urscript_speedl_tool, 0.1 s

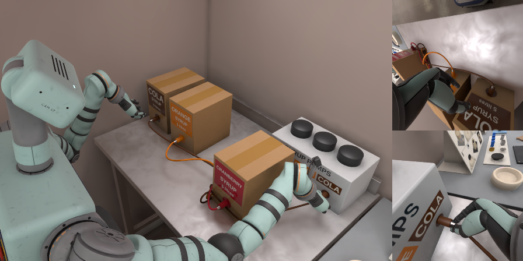R 383 779 684, 31 67 67, 55 45 -70, 0, tips 9 32 104, 14 44 106, 5 38 53. L -210 662 1030, 38 48 79, -56 -57 61, 24, tips 13 -14 105, 13 -65 105, 5 -37 62. Base. Camera 828, 0 60 80, 100 0 0

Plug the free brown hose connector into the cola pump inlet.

speedl(in_tool([-0.019, -0.005, -0.014, 0.00, 0.00, 0.00]), a=5) # right
rq_move(255) # right
set_thumb([0.000, 0.000, 0.000]) # right
set_index([0.000, 0.000, 0.000]) # right
set_middle([0.000, 0.000, 0.000]) # right
speedl(in_tool([0.000, 0.000, 0.000, 0.00, 0.00, 0.00]), a=5) # left
rq_move(179) # left
set_thumb([0.000, 0.000, 0.000]) # left
set_index([0.000, 0.000, 0.000]) # left
set_middle([0.000, 0.000, 0.000]) # left
set_base([0.000, 0.000, 0.00])
